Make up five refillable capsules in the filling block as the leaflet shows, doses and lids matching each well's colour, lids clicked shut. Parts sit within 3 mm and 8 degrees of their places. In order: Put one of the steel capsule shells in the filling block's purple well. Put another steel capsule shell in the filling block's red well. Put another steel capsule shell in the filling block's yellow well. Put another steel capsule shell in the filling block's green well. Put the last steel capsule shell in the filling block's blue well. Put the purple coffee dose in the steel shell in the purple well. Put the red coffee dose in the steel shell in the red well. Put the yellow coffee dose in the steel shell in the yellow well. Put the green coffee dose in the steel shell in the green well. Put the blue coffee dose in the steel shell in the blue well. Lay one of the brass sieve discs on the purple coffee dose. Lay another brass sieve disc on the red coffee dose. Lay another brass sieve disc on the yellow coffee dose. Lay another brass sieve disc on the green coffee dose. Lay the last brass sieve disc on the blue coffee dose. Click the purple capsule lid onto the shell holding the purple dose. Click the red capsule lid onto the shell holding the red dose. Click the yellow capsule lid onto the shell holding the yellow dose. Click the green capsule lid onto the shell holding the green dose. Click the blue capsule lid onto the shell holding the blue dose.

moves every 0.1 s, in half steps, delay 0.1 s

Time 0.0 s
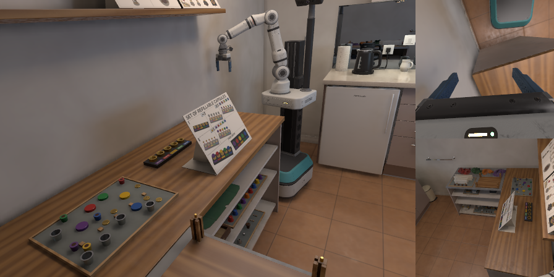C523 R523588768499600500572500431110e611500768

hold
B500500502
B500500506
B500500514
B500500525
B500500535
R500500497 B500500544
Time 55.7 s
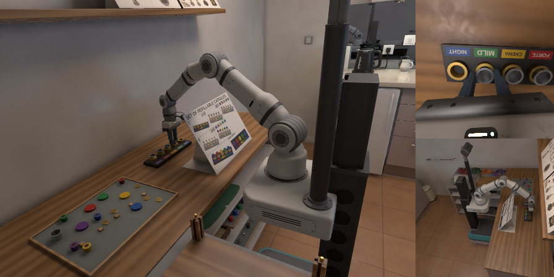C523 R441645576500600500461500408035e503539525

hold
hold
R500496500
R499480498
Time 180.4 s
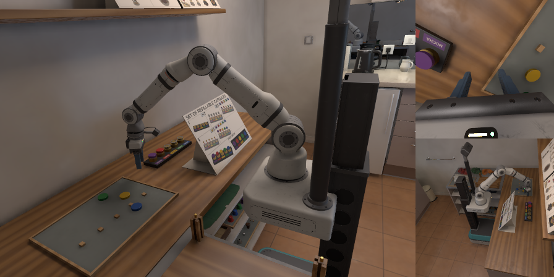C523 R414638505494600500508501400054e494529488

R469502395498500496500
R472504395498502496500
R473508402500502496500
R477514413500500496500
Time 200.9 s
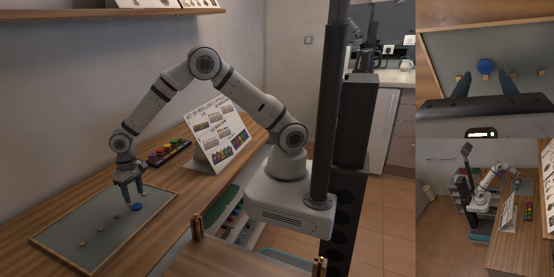C523 R420643451499600500451499413055e494528462

R499540498
R502528499
R500520500
hold
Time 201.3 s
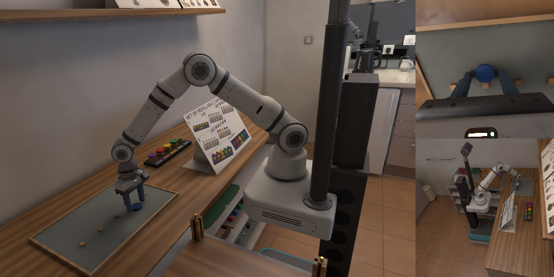C523 R420652451499600500451500413055e490533461

hold
hold
R500500500500500500475
hold
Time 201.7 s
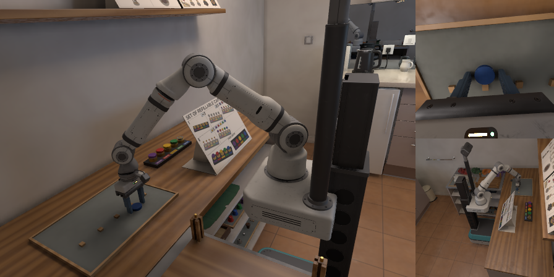C523 R420653451499600500451500413055e490533461

hold
hold
hold
hold
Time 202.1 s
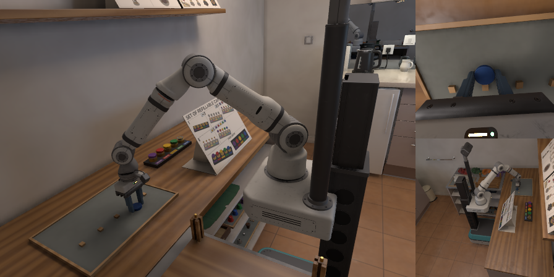C523 R420653451500600500451500413040e490533461

R500488500
R500468500
R502442504
R503420510500504500500
R503412532500508500500
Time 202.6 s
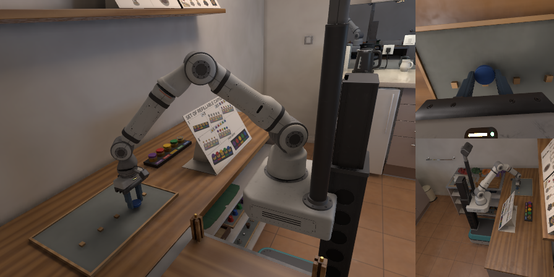C523 R420648451499600500451500413040e492530462

R506420560500512500500
R509446589499514498500
R511472606499516498500
R511492615502516499500
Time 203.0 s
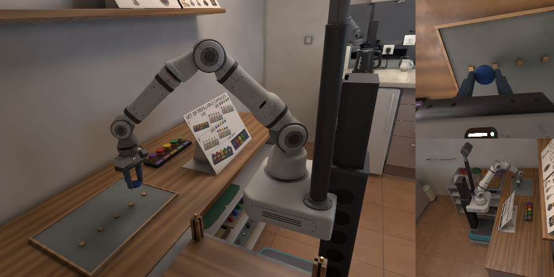C523 R421632461499600500445499416040e499523468

R511498615502514499500
R513500614502514499500
R513500614500516500500
R514500616500516500500
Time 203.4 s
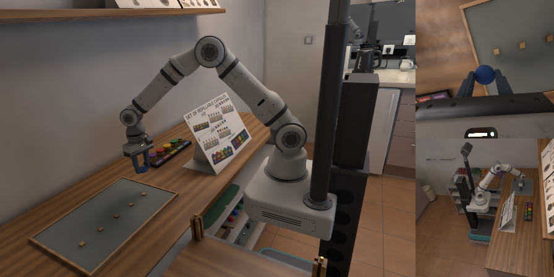C523 R424631484500600500437500422040e501521478

R515500615500516500500
R517500614502514499500
R520500615503514501500
R522500614503514501500
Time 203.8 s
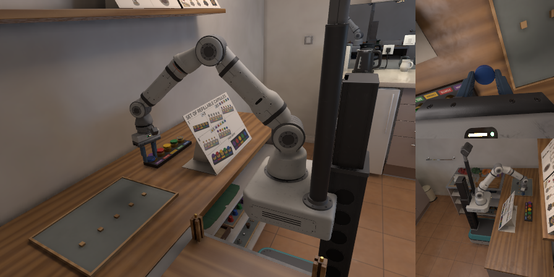C523 R427632508500600499429499430040e502522489

R524500614500516500500
R524500614500516500500
R526500614500516500500
R530500613502514499500
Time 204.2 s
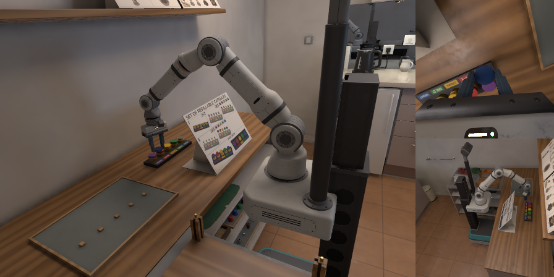C523 R431632528500600499423499437040e504524500

R533500611502514499500
R533500611500514500500
R535500610500516500500
R533500611500516500500
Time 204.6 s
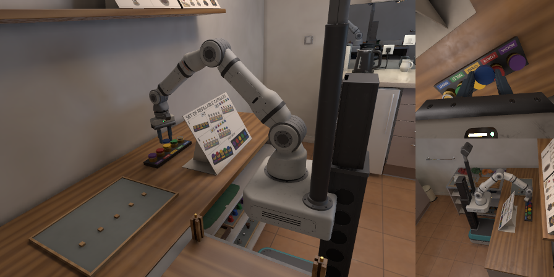C523 R437632553500600499416500446040e506527510

R535500610502516499500
R534504608502514499500
R533506602502514499500
R527512585501514502500
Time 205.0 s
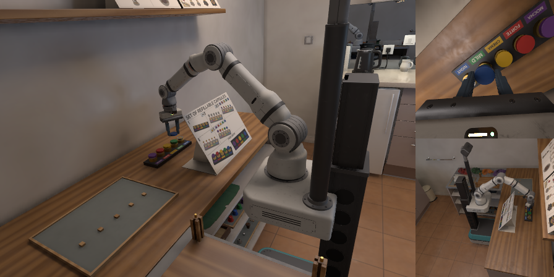C523 R444632575500600500411500455040e508532522

R519518560501512502500
R512516532
R505508513
hold
